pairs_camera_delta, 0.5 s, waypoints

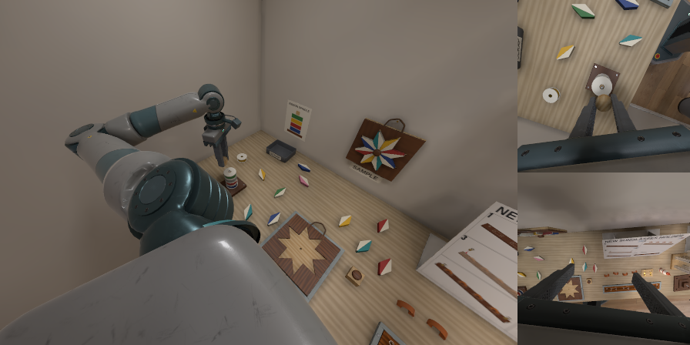R 599 -71 246, 0 69 72, 50 62 -60, 128. L -147 -50 722, 0 69 72, -29 69 -66, 33. Base. Head 60 46. Camera 658, 0 -69 -72

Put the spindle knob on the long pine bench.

R: position x=+0 y=+0 z=+0 rotation rx=+0.1 ry=+0.0 rz=+0.0 | L: position x=-56 y=-2 z=+14 rotation rx=+0.3 ry=+42.9 rz=+45.1 grip=-32 | base forward=+0 left=+0 turn_left=+0.0 | head pan=-0.1 tilt=-0.1
